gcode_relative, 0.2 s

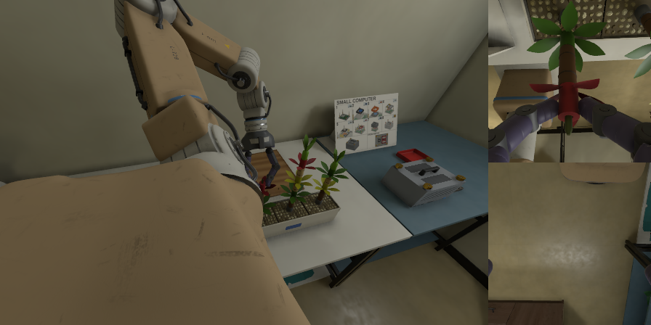R 366 -182 307, 0 0 -100, 0 100 0, 126, tips 0 -74 146, 0 74 147. L 165 406 246, 1 -50 -87, 100 3 0, 14, tips 0 15 145, 0 -16 146. Base. Head 77 40. Camera 38 85 615, 17 74 -65, 97 -23 0

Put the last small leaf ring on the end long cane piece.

T1 G91 G1 X0.0 Y-0.3 Z0.0
T2 G91 G1 X0.0 Y0.0 Z0.0 A0.0 B0.0 C0.0 S17.2
T2 M100 (thumb) 0.0 1.3 0.2
T2 M100 (index) 0.0 -1.1 0.0
